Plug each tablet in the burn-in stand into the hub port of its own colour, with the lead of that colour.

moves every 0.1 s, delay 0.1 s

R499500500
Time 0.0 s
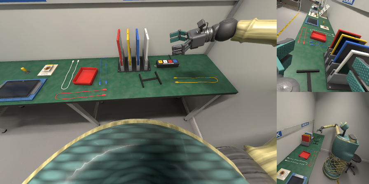C554 R541564373406533510509495599112e668520274

B500500502
B498500509
B496500517
B495500526
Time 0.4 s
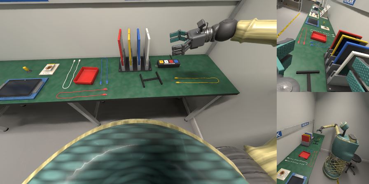C554 R541564373406533510509495599112e668521274

B493500534
R498500501 B491500542
B490500549
B488499556
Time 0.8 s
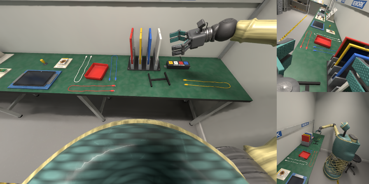C554 R540564373406533510509495599112e667520275

B487499562
B486499567
B485499571
R498500500 B484499575
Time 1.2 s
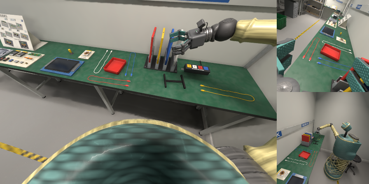C554 R541564373406533510509495599112e667520274

B484499578
B483499581
B483499581
B483499581
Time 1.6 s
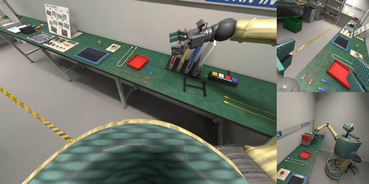C554 R540564373406533510509495599112e667520275

B483499580
B484499579
B485499576
B485499572
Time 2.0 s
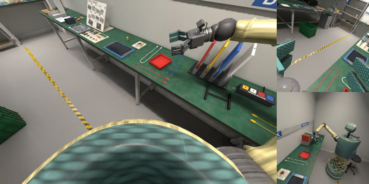C554 R540564373406533510509495599112e667520275

R500499499 B486499567
B487499562
B488499556
B489499549
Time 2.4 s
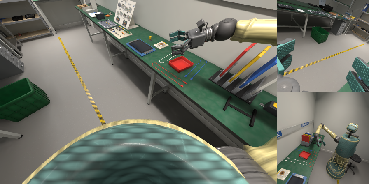C554 R540564373406533510509495599112e667520275

B491499542
R501500499 B493499534
B495499526
B496499518
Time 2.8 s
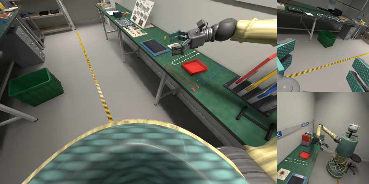C554 R541564373406533510509495599112e668520274

R501499500 B498499510
B501500503
R500500500 B508499499
B516499498
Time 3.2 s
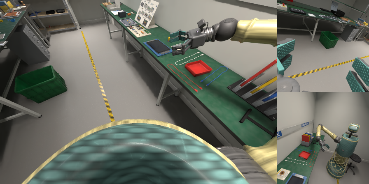C554 R541563373406533510509495599112e668520275

B525500500
B533500502
B540500500
B547500499
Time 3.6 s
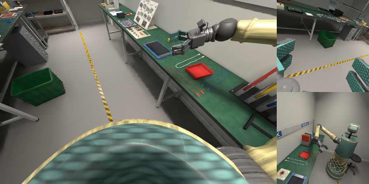C554 R541564373406533510509495599112e668520274

B554500499
B559500498
B563500497
B566500496
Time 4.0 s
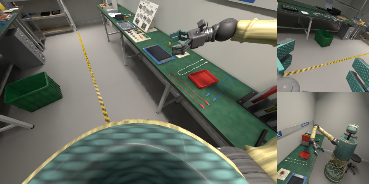C554 R541564373406533510509495599112e668520274

B568500496
B569499496
B569499496
B568500498
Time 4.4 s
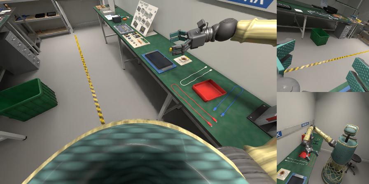C554 R541564373406533510509495599112e668520274

B565500498
B562500496
B558500497
B552500497
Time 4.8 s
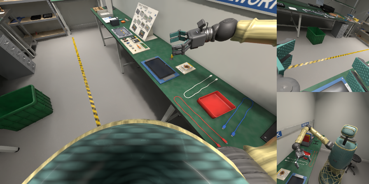C554 R541564373406533510509495599112e668520274

B546500497
B539500498
B531500498
B523500499
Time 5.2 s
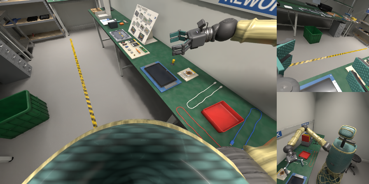C554 R541564373406533510509496599112e668520274

B515500499
hold
B500500495
B497500487
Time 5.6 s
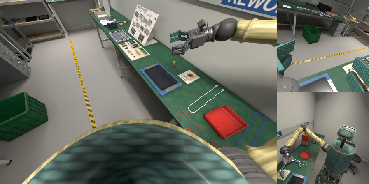C554 R541564373406533510509495599112e668520274

B494500477
R501500499 B491500468
B488500460
B486500452
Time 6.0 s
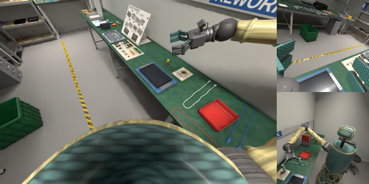C554 R541564373406533510509495599112e668521274

R500499499 B485501444
B483501438
B481501434
B480501429
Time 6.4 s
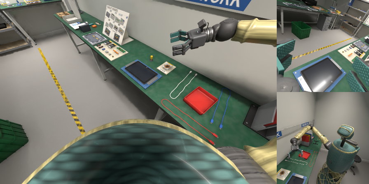C554 R541564373406533510509495599112e668521274

R499499499 B479501424
B477502421
B477502419
B477502419
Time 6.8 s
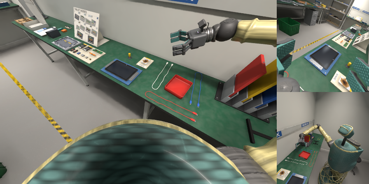C554 R542564373406533510509495599112e668521274

B477502420
B478502421
B478502424
B479502428
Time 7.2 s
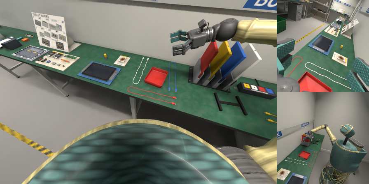C554 R542564373406533510509495599112e668521274

B481501433
B482501439
B484501445
R498500500 B486501451
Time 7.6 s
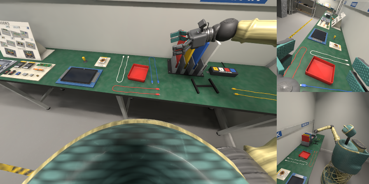C554 R542564373406533510509495599112e668521274

B488501459
B491501468
B493501477
R498500501 B496500485
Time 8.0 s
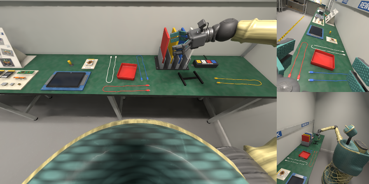C554 R541564373406533510509495599112e668521274

hold
hold
R498501501
hold
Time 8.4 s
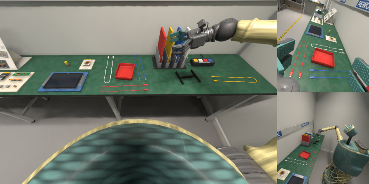C554 R541564373406533510509495599112e668520274

hold
hold
R499499500
R499495500e500495500
R499487500e500487500
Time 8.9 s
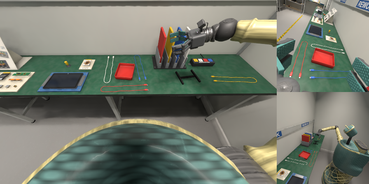C554 R541564373406533510509495599112e668520274

R499479500e500480499
R499475499e500478499
R500475499e500477499
R500478500e500478500
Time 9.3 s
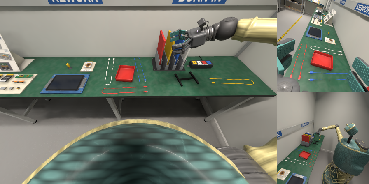C554 R541562373406533510509495599112e668518274

R499485500e501482502
R499494500e501491502
hold
hold
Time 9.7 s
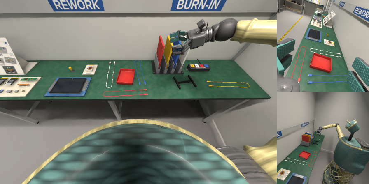C554 R541564373406533510509495599112e668521274

hold
hold
R510507504500500500460
R523515509500500500460
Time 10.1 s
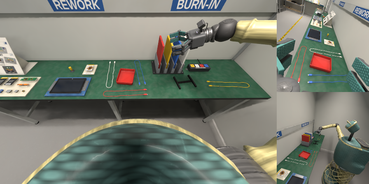C554 R541564373406533510509495599112e668522274

R533523514500498500460
R538527516500497499460
R541529515500497499461
R542528511500498499500e507520499
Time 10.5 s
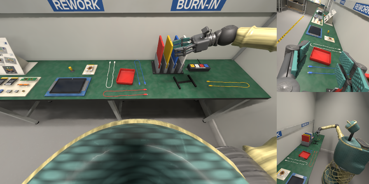C554 R556575379406534507506495600048e671529274

R543529509500498499500e507520499
R543529509500497499500e506517500
R542528508
R542528507500498499500
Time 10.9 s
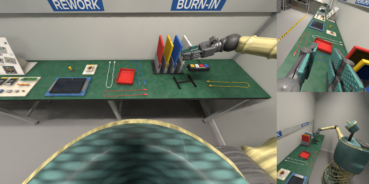C554 R576588384406534504502495600033e674537274

R543527505
R543528506500498500500
R544528505
R544527505499499500500e502513504
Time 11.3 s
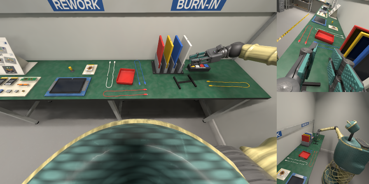C554 R595600387406534501500495600033e675543275

R543526504e501512506
R543526505e500511508
R544525505499500500500
R545524504499500501500
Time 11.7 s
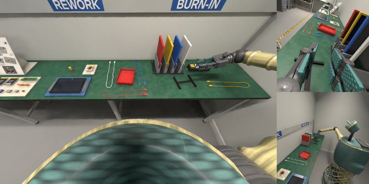C554 R615612389406533501499496600033e675548278

R546523503499500501500
R547521503499501501500
R547517502499501501500
R549514500499501501500
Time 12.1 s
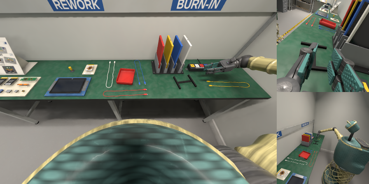C554 R636622391405531501500498600033e674552284

R549509498499501501500
R545507496499501501500e498514511
R525514497
R505523499
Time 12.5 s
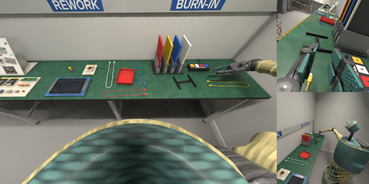C554 R656628390404529502502499600033e671557289

R492522501
R489515500
R490506499
hold
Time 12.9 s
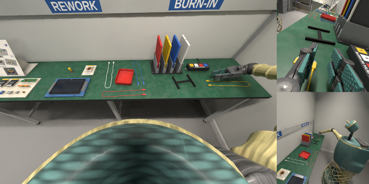C554 R651637390404529501501499600033e666559290

hold
hold
hold
hold
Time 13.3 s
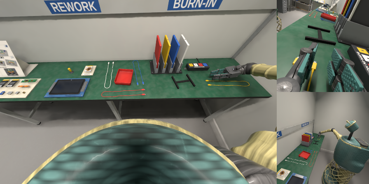C554 R649637390404529502501499600033e666558289

R498499499
R497500498
R498500498
hold
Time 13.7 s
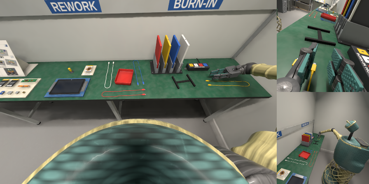C554 R649637390404529502501499600033e667558289

hold
R500501499499500500486
R500503499
R499505498
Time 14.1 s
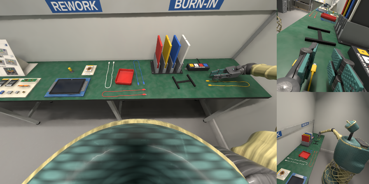C554 R651636390404530501501500600026e668558290

R498506497
R498506497
R498506497
R498505497500501500500
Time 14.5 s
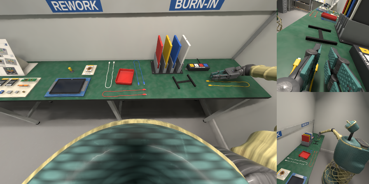C554 R651639389404529501501500600019e669559290

R498505497
R498505497
R497505498
R497505497
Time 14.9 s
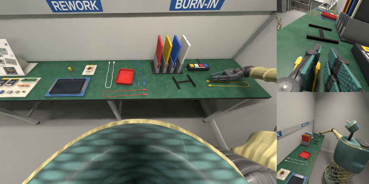C554 R651641388404529502502500600019e670560290

R498505498
R498505499
R498505499
R498504499
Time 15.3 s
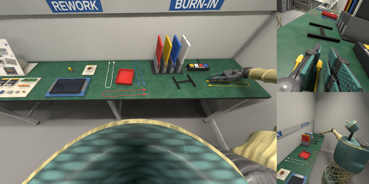C554 R650643388404529502502500600019e669561290

R499503499
R499502499
R498502499
R498502499
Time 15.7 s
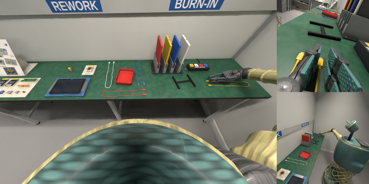C554 R650645388404529502502500600019e668561290

R499502500
R498499499
hold
R499500499
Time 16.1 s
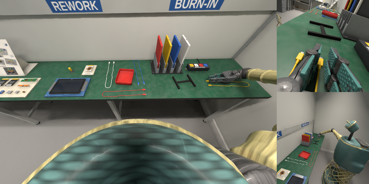C554 R650645387404529502502500600019e669561290

hold
hold
hold
R500500499500500500482
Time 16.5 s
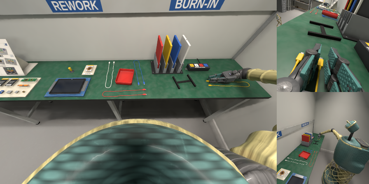C554 R650645388404529502502500600019e669561291

hold
hold
R499499500
hold
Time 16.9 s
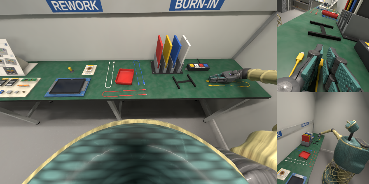C554 R651645388404529502502500600012e669561291

hold
hold
hold
R498489498506498498500
R497477497514495495500
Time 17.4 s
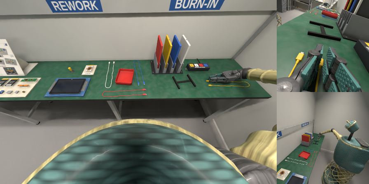C554 R650645387404530502502499600012e669560289

R497472497522492492500
R495473498527489490500
R493476502529487489500
R491479507529486489500
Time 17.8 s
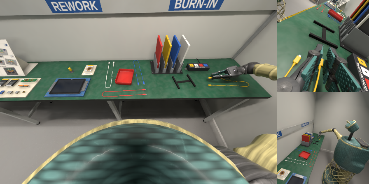C554 R648633387409540502486465593012e672556279

R489484512528485489500
R488488516527484489500
R487492517526483489500
R488493518526482489500e495500516
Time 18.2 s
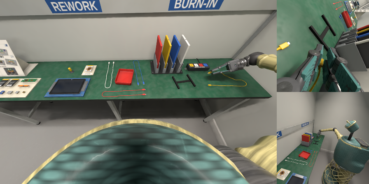C554 R644627393416554501459434563012e670552280

R489494519526481489500
R489495519525480489500
R489495520524478489500
R490494520524478490500
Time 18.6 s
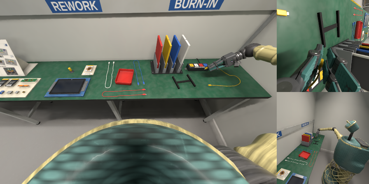C554 R640624401425566501435426518012e668549287

R490494521523477490500
R491495521522476490500
R491495522521475490500
R492495522520475489500
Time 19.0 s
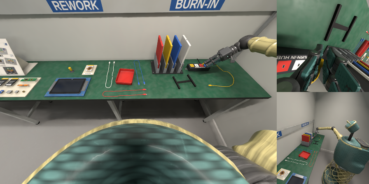C554 R637621411436577500427439468012e666546295

R493494522519474489500e489497519
R493494522518473490500e489499520
R493495523516472490500
R491496523516471490500
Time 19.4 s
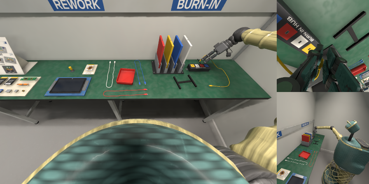C554 R635618421449586500442465427012e662543304

R488500522515471490500
R489508518514471490500
R492516512512470490500
R495519506511471490500
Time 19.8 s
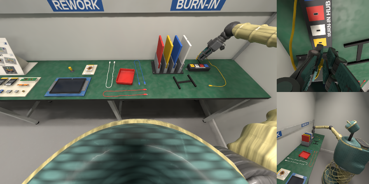C554 R631620430462593499478490403012e655542313

R499519502507480494500
R500516500503491497500
R499509500501497499500e501505500
Re502505499
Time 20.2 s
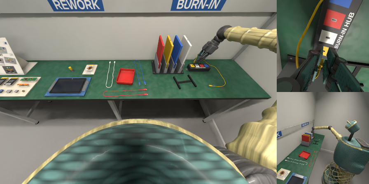C554 R630628431470596499503499400012e655544314

hold
hold
hold
R499499500
